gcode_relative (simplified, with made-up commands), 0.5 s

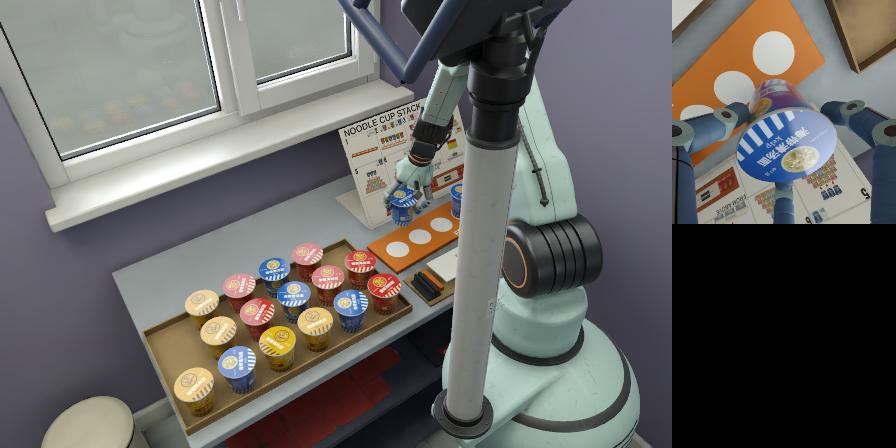R 501 -135 154, 23 8 -97, 88 40 24, 70, tips 0 -42 147, 37 22 146, -38 22 146. Base. Camera -343 583 1014, 65 -39 -65, -55 -84 -4

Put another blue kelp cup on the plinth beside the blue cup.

G91 G1 X-8.3 Y-110.1 Z-22.6 A0.0 B0.2 C-2.8 S55.1
